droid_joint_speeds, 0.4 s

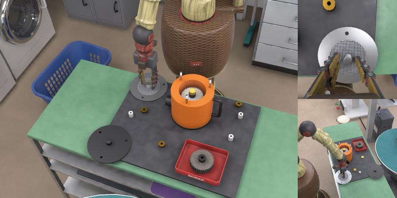R joints 30 4 44 107 1 26 -13, 403 -210 909, 0 1 -100, -29 -96 0, 42. Torso joints 266. Base. Camera 1472 -16 2124, -62 -12 -78, -10 99 -7

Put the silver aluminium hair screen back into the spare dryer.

[0.00, 0.03, 0.02, -0.02, -0.02, -0.04, 0.03, 1.00, 0.000, 0.000, 0.000, 0.000]
